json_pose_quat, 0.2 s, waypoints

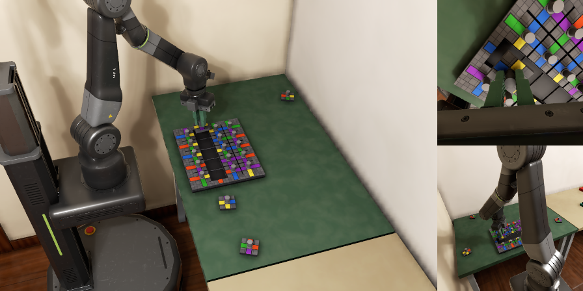R 413 74 76, 6 -7 -100, 72 -69 10, 14. Base. Camera 143 -1078 1079, 20 70 -69, 96 -28 0
{"arm": {"position": [0.413, 0.074, 0.076], "rotation": [0.045, 0.919, 0.392, 0.015], "gripper": 0.014}, "base": [0.000, 0.000, 0.000]}

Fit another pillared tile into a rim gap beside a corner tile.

{"arm": {"position": [0.416, 0.084, 0.056], "rotation": [0.043, 0.919, 0.392, 0.018], "gripper": 0.009}}
